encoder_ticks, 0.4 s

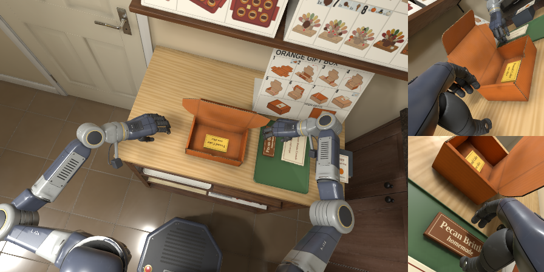R joints 28 78 -72 28 106 -86 -96, 630 -233 967, 7 1 -100, -3 100 1, 58, tips 15 10 124, 24 83 125, 6 84 126, -10 40 66, -21 39 59. L joints 81 73 -86 102 116 -48 -49, 485 216 1062, 25 -34 -91, -53 73 -43, 53, tips 15 -13 125, 21 -81 125, 4 -81 125, -13 -81 122, -28 -84 109. Torso joints 631. Base. Camera 207 63 1876, 36 -1 -93, 23 -97 9
2365,2930,1233,2371,3252,1069,953,58,15,10,124,24,83,125,6,84,126,-10,40,66,-21,39,59,2965,2876,1065,3204,3368,1503,1486,53,15,-13,125,21,-81,125,4,-81,125,-13,-81,122,-28,-84,109,631,0,0,2048

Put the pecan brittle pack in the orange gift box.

2362,2924,1233,2365,3249,1074,947,58,15,10,124,24,83,125,6,84,126,-10,40,66,-21,39,59,2964,2876,1065,3204,3368,1503,1486,53,16,-14,125,21,-81,125,4,-80,124,-13,-82,122,-27,-83,109,631,0,0,2048
